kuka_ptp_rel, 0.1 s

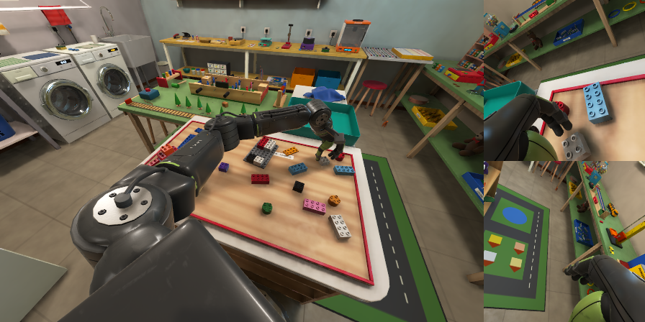R joints -9 82 53 111 88 -98 15, 357 -467 254, 0 0 -100, 100 0 0, 96, tips 15 -12 123, 21 106 124, 4 106 125, -13 107 122, -28 104 102. L joints 76 31 -71 70 71 -60 5, 644 143 45, 1 0 -100, -85 53 0, 44, tips 15 -13 125, 24 -73 125, 6 -73 125, -10 -40 66, -21 -39 59. Torso joints 315. Base. Head 44 45. Camera 79 55 486, 50 50 -71, 70 -71 0

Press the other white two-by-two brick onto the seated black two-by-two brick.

L: PTP_REL {A1 -0.35, A2 -0.05, A3 -0.05, A4 -0.10, A5 -0.18, A6 0.36, A7 -0.05}
L: GRIP(35.8)
L: SET_thumb({thumb_x 0.0, thumb_y -1.7, thumb_z 0.0})
L: SET_index({index_x 0.0, index_y 1.6, index_z 0.0})
L: SET_middle({middle_x 0.0, middle_y 1.6, middle_z 0.0})
